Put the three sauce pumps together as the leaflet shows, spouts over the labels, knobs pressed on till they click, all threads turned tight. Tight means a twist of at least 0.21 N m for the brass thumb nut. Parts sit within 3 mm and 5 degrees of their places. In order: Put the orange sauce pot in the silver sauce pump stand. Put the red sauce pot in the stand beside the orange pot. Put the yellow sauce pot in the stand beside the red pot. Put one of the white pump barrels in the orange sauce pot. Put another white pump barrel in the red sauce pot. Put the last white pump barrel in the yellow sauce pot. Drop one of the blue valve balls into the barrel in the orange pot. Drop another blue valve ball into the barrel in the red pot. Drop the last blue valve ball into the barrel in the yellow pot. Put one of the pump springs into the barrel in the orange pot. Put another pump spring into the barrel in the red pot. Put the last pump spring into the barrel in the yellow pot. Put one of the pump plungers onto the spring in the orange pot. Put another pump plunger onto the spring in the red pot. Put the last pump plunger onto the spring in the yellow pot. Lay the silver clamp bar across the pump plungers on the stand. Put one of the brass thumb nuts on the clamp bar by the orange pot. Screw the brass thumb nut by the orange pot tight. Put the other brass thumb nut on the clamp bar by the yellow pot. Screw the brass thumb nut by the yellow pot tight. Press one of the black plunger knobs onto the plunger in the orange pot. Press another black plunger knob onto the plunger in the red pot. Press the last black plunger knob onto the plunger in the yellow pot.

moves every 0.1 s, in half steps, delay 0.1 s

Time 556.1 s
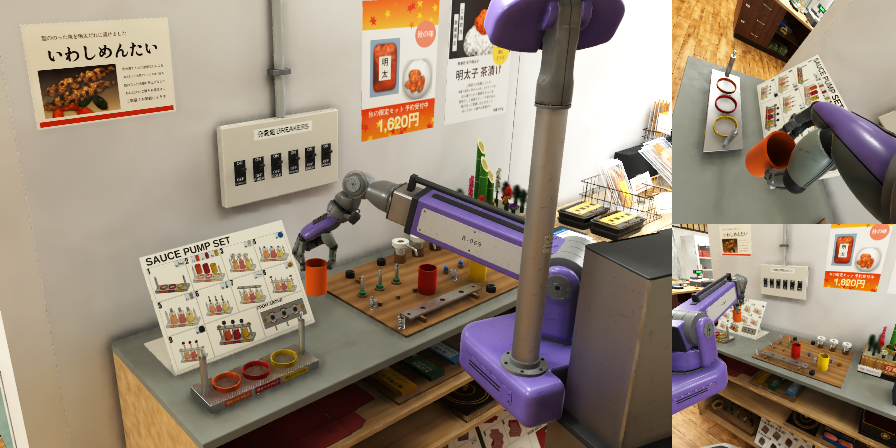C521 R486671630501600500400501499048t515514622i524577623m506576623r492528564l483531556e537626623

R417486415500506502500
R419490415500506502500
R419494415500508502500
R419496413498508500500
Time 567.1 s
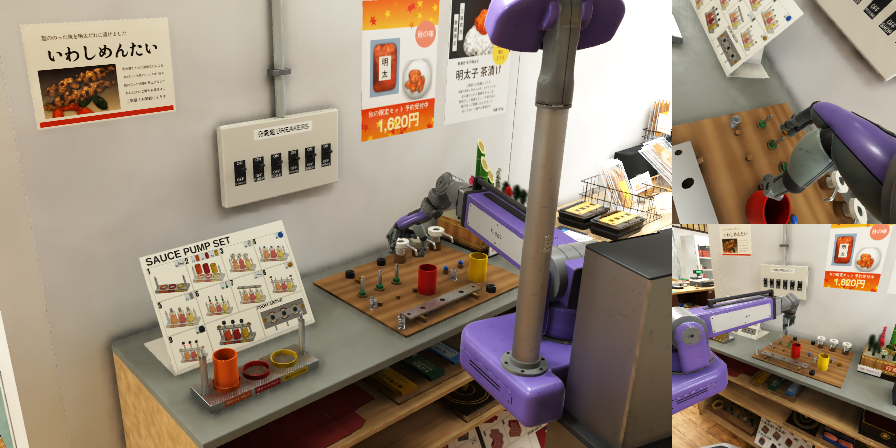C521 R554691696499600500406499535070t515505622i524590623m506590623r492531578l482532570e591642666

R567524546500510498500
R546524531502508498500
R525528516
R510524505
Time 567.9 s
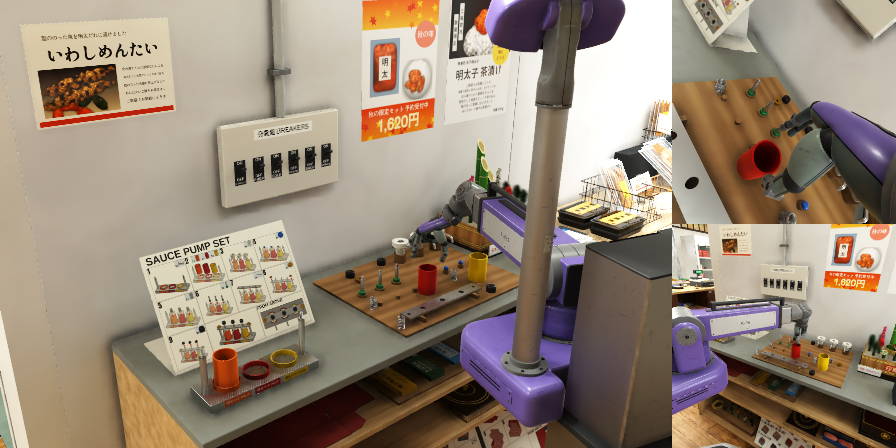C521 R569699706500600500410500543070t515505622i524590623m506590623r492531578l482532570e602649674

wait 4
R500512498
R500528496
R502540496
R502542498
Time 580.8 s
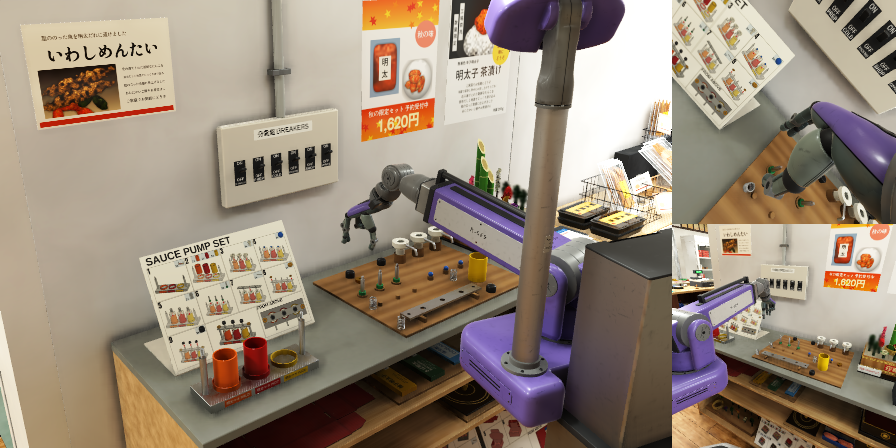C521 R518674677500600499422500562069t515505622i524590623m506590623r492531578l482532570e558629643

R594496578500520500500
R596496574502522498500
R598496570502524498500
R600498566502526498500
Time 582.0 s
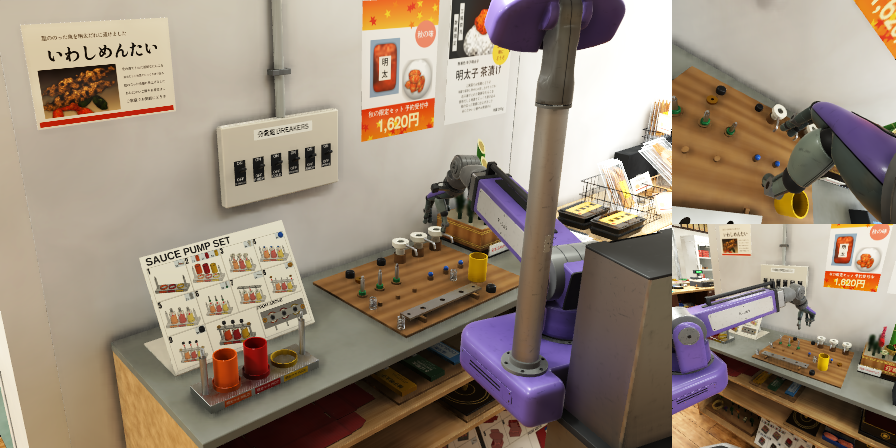C521 R577677715500600499461501592069t515505622i524590623m506590623r492531578l482532570e596631666

R607528546502528498500
R606536544502528498500
R604542542502528498500
R596552538500526498500
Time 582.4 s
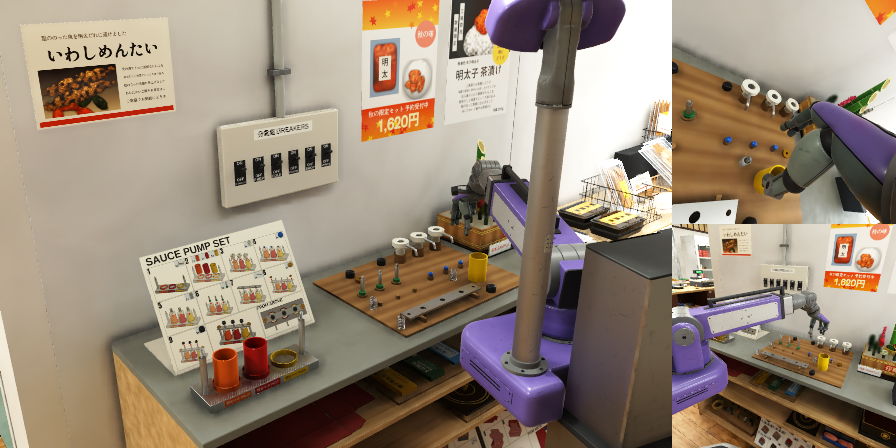C521 R598683724499600500479500598069t515505622i524590623m506590623r492531578l482532570e609635672

R578560533500522498500
R555564521500516498500
R527558510
R510542503
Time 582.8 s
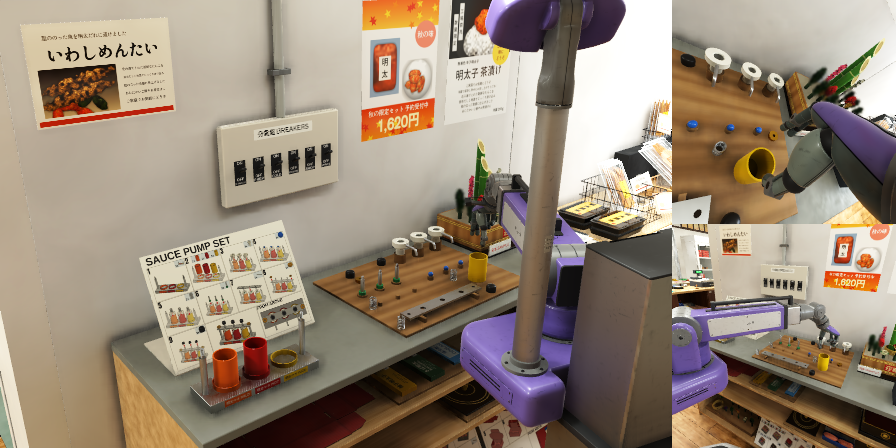C521 R611693729499600499492501600069t515505622i524590623m506590623r492531578l482532570e619644677

hold
hold
hold
hold
hold
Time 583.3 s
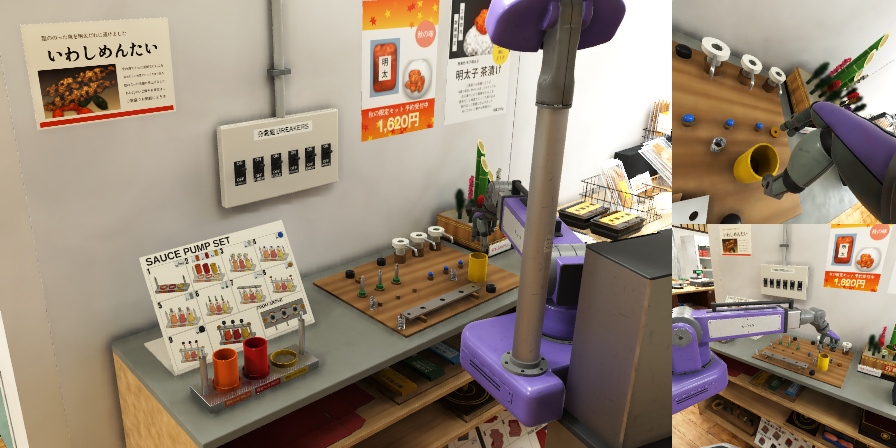C521 R612699729500600500493500600069t515505622i524590623m506590623r492531578l482532570e619648677

R500500498
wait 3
R503484512
R507466524
R506446530
R505436524
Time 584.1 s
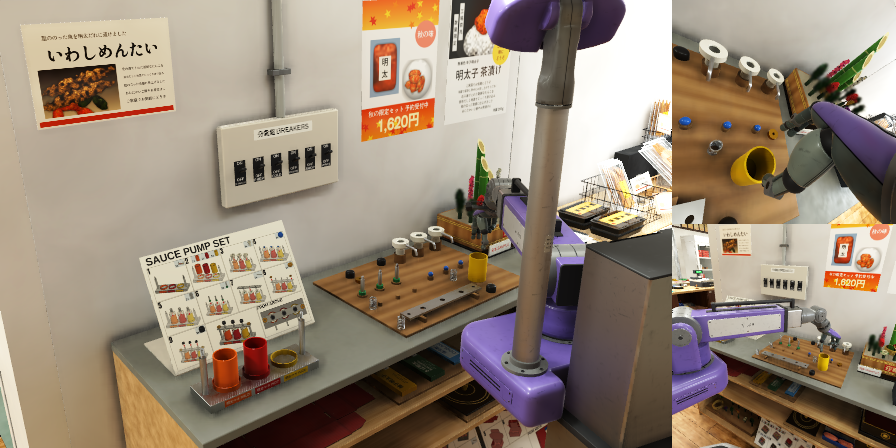C521 R613696731500600500493500600069t515505622i524590623m506590623r492531578l482532570e620646679

R498438502
R493448480
R488468461
R487492453
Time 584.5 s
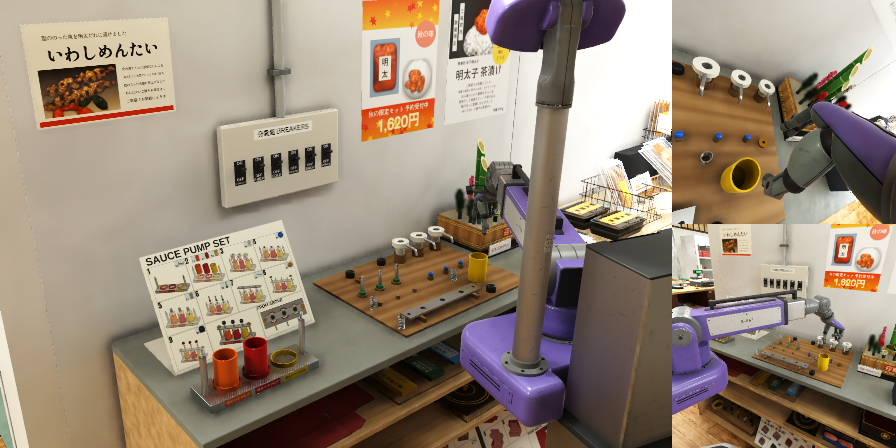C521 R613685733500600500493500600069t515505622i524590623m506590623r492531578l482532570e619637681

R489522455
R494548466
R501570488
R506582506
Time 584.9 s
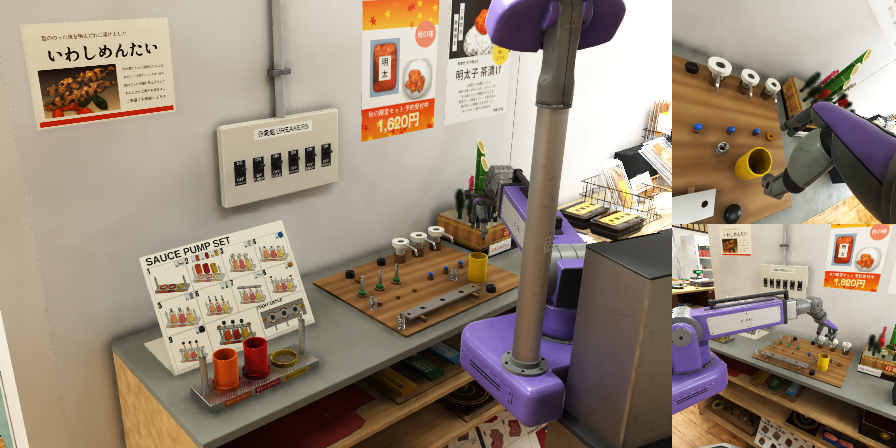C521 R610686725500600500493500600069t515505622i524590623m506590623r492531578l482532570e618640672

R507582514
R507574512
R504560506
R502546502
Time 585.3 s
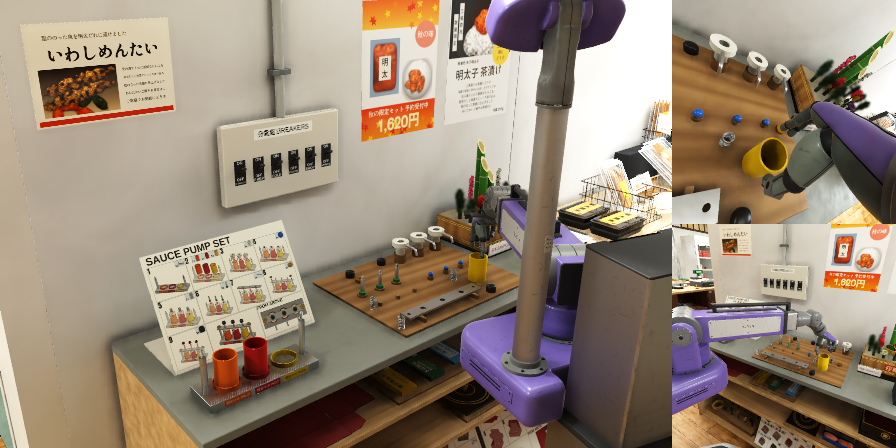C521 R611703727500600500493500600069t515505622i524590623m506590623r492531578l482532570e618652674

R500526498
hold
hold
R502498500
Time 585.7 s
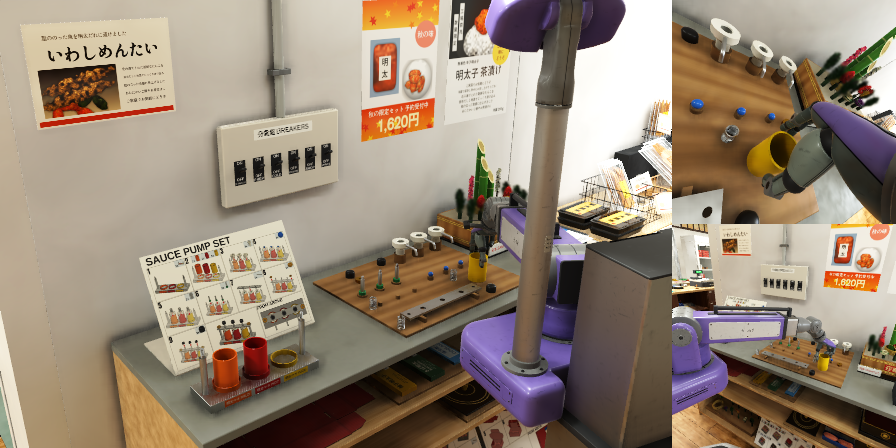C521 R611710727500600500493500600069t515505622i524590623m506590623r492531578l482532570e618657675

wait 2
Rt500502500m500499500
Rt500505500i500496500m500495500
hold
Rt500504500i500496500m500495500
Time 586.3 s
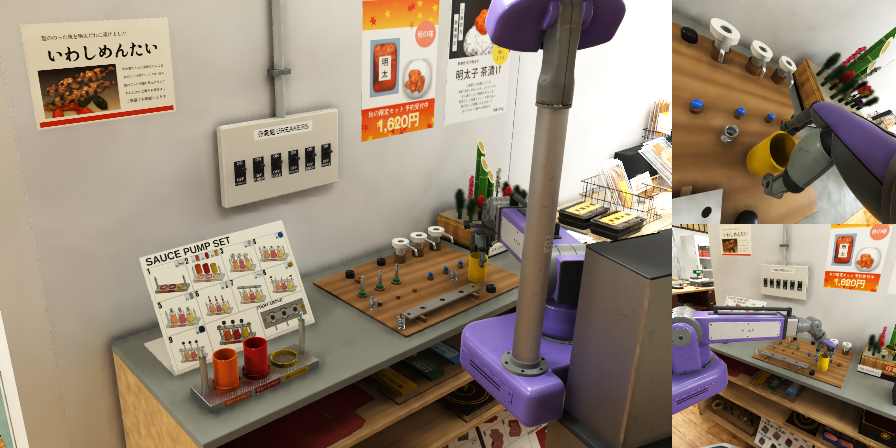C521 R611710727500600500493500600066t515507622i524589623m506589623r492531578l482532570e618657675

Ri500495500m500495500
Rt500502500i500494500m500495500
Rt500502500m500495500
Rt500503500i500495500m500494500
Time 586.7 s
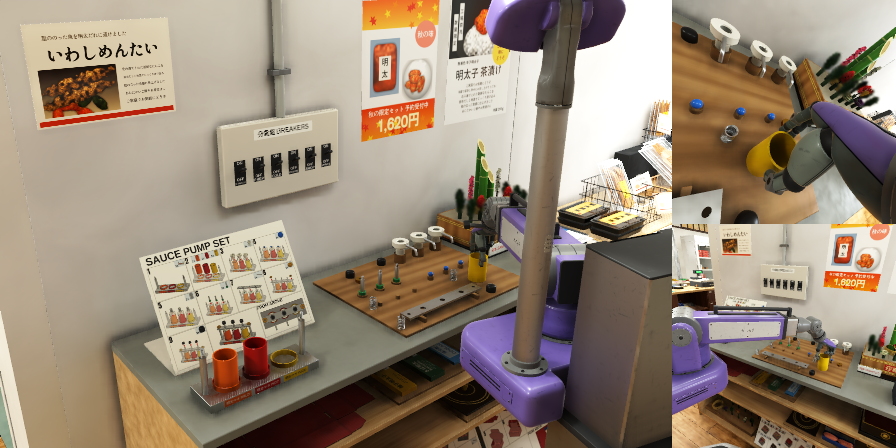C521 R611710727500600500493500600056t515511622i524582623m506582623r492531578l482532570e618657675

Rt500503500i500495500m500494500
Rt500499500i500495500m500500499
Rt500504499i500498500m500497499
Rt501516498i499494500m500492498r500499497l501499498
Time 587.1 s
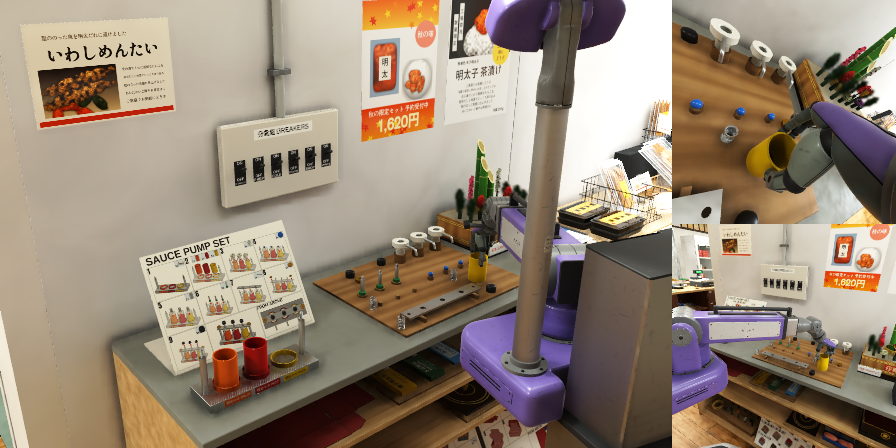C521 R611710727500600500493500600051t515512622i524578623m506579624r492531578l482532570e618657675

Rt502526495i499489499m500486497r500499496l501499496
Rt502528493i498486498m499484496r500499496
Rt502529493i498485498m499483496r500499496l502499496
Rr500499496l501500496
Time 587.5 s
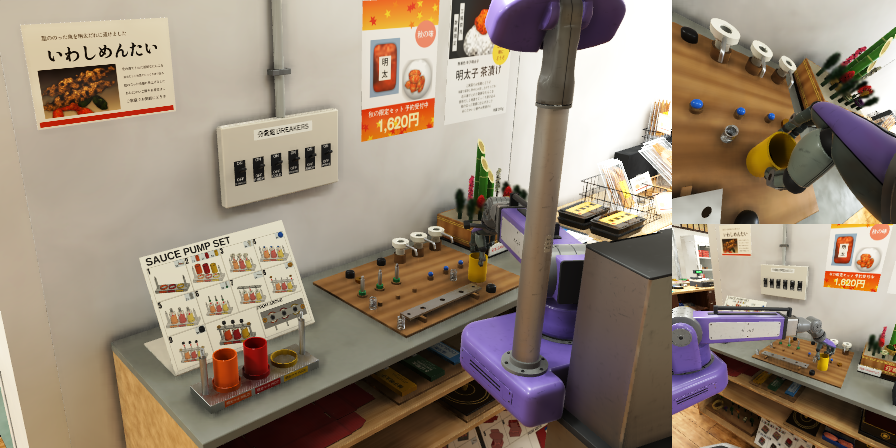C521 R611710727500600500493500600048t516514622i524577623m506578623r492530575l483531567e618657675

Ri499485498r500499496l501500496
Rr500499496l501499496
Rt501529492r500499496l501500496
Rr500499496
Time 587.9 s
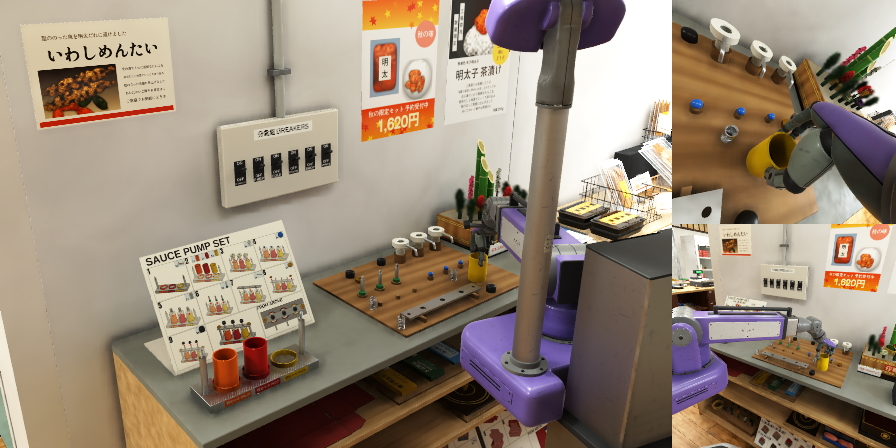C521 R611710727500600500493500600048t516514622i524577623m505577623r492529570l484531561e618657675

R498488498r500499496l500500498
R496468498r500499496l500500498
R482448493500496500500
R459434486500488500500
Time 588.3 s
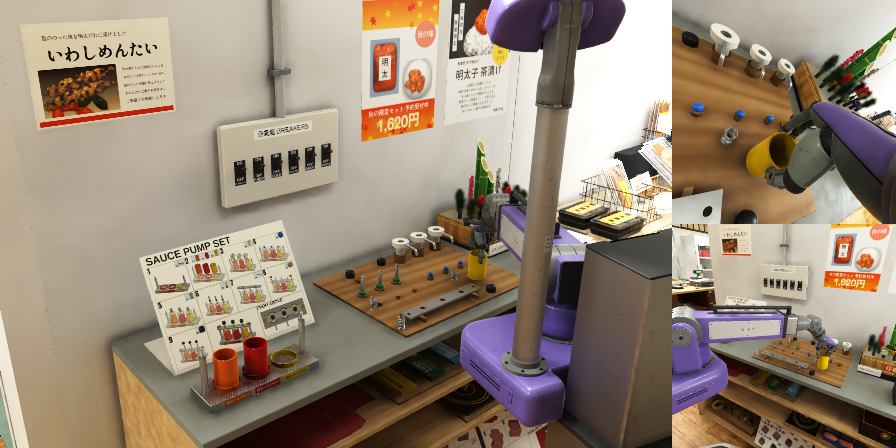C521 R611708727500600500493500600048t515514622i524577623m505578623r492528567l484531558e618656674

R431432476500480500500r500501498
R412436469500474500500
R400442464500472500500
R398448464500472502500i498485498r499501498
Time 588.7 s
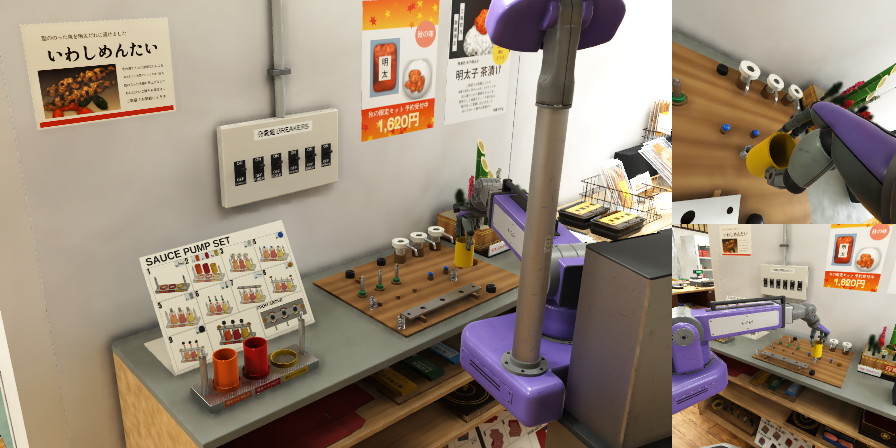C521 R597694722501600500479500598048t515514622i524577623m505578623r492528565l483531557e611645671

R392452460500470502500
R392458458500470502500
R390464455500472502500
R393472454498472502500
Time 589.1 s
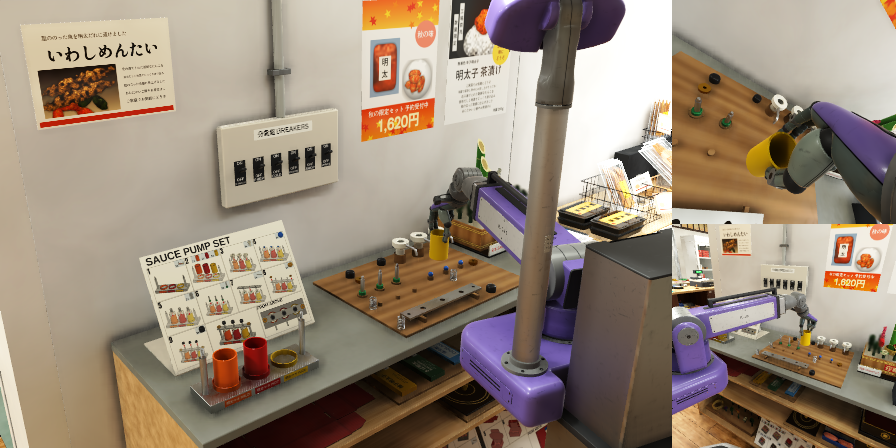C521 R578686715501600500462500593048t515514622i524577623m505578623r492529565l483531557e598638667

R391480449498472502500
R389486445500472502500
R391490442500474502500
R395494438500476502500
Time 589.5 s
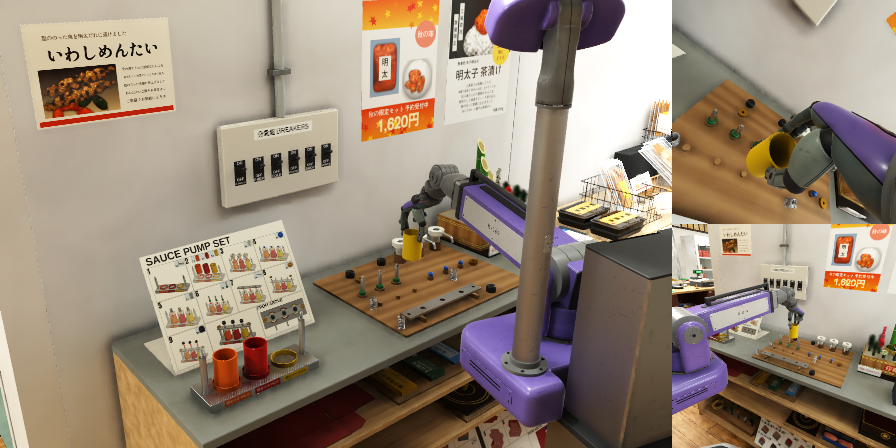C521 R554681704501600500444500583048t515514622i524577623m505578623r492529565l483531557e585635661

R398498436498476502500
R398500430498476502500
R402500426500476502500
R404500422500478502500
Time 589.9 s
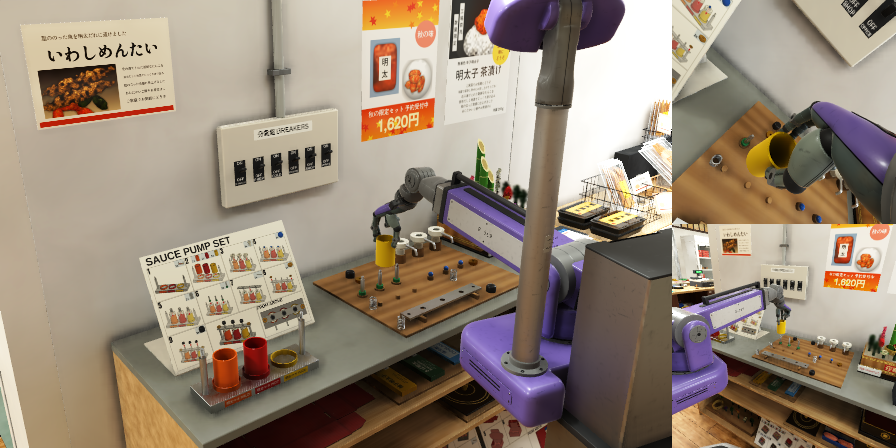C521 R536681693501600500433501574048t515514622i524577623m505578623r492529565l483531557e571634654

R409500420500478502500
R409498416498478502500
R413496417498480502500
R413494415498480502500
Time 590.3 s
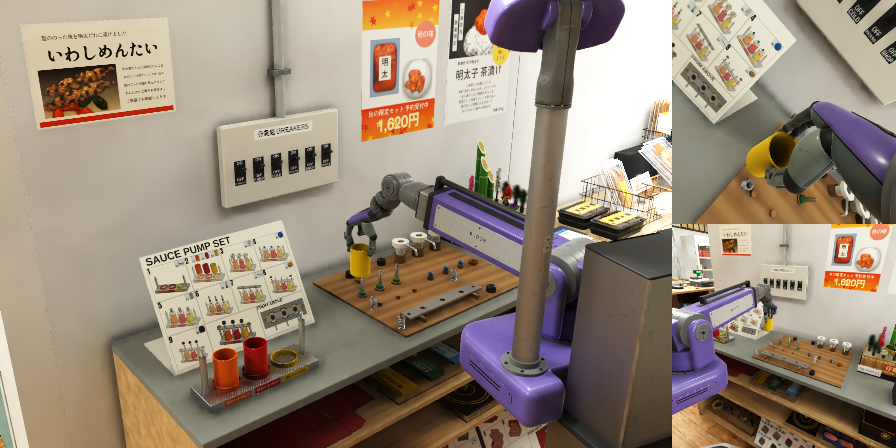C521 R515681676501600500422501562048t515514622i524577623m505578623r492529565l483531557e558634644

R413492415500480502500
R413490417500482502500
R413490417498482502500
R413492415498482502500
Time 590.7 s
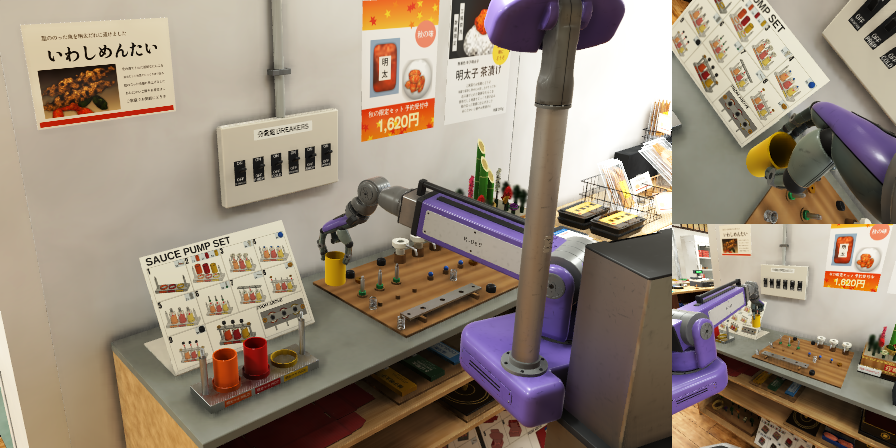C521 R498680659501600501415500552048t515514622i524577623m505578623r492529565l483531557e545633634

R415494415498482502500
R413494413500482502500
R417498411500480502500
R421504407498480500500
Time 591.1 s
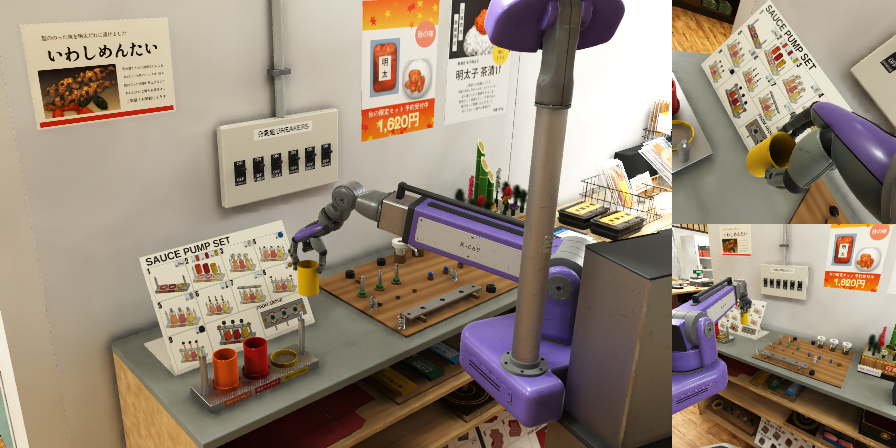C521 R480679642501600501409500541048t515514622i524577623m505578623r492529565l483531557e531632624

R432514404498478500500
R444526401498478502500t500528493m501484496r500500498
R464542400500478502500
R484560403500478502500
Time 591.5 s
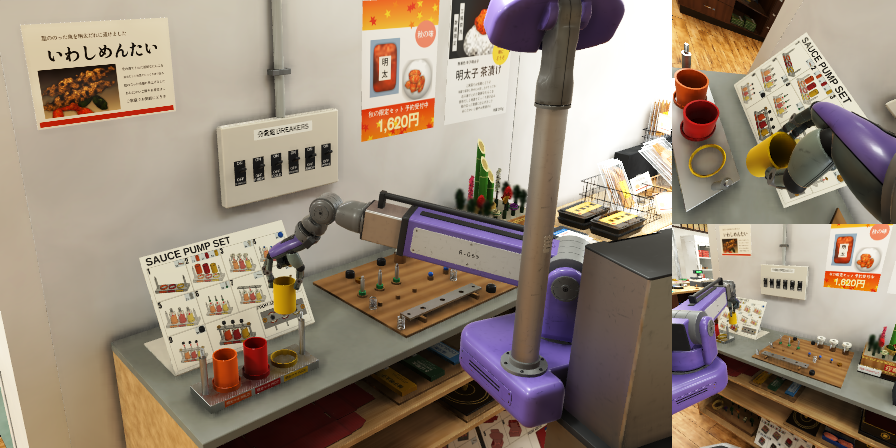C521 R467682623501600500404501527048t514514622i524577623m506578623r492529565l483531557e519634612

R503568416498480502500
R514568435498486502500
R516558459498492500500t503528492
R511548483500496500500
